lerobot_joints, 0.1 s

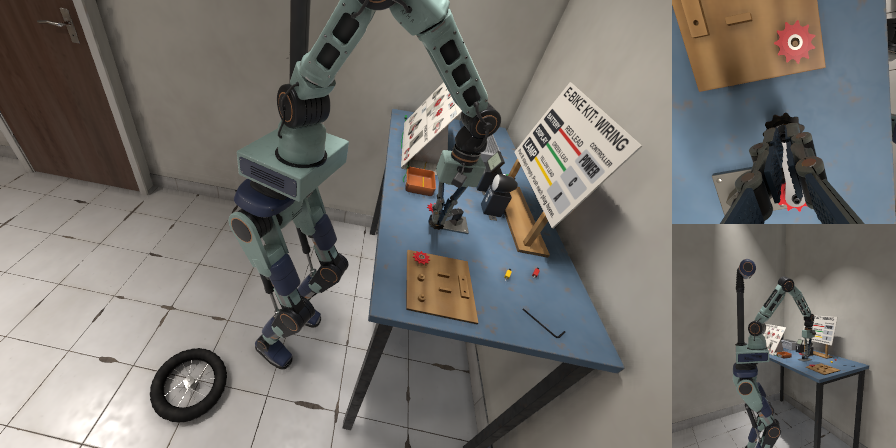R joints 25 29 41 117 -28 44 -81, 446 66 105, 0 -1 -100, -91 -42 0, 6. Torso joints 380. Base. Camera 494 -709 662, -31 68 -66, 86 50 11
{"j1.pos": 25.1, "j2.pos": 28.9, "j3.pos": 41.3, "j4.pos": 117.3, "j5.pos": -28.1, "j6.pos": 43.9, "j7.pos": -81.1, "grip.pos": 5, "t1.pos": 379.9, "forward.pos": 0.0, "left.pos": 0.0, "turn_left.pos": 0.0}

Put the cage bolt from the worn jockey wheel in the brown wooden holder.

{"j1.pos": 30.4, "j2.pos": 31.9, "j3.pos": 48.5, "j4.pos": 117.4, "j5.pos": -34.4, "j6.pos": 45.7, "j7.pos": -104.7, "grip.pos": 0, "t1.pos": 380.5, "forward.pos": -0.1, "left.pos": 0.1, "turn_left.pos": 0.0}
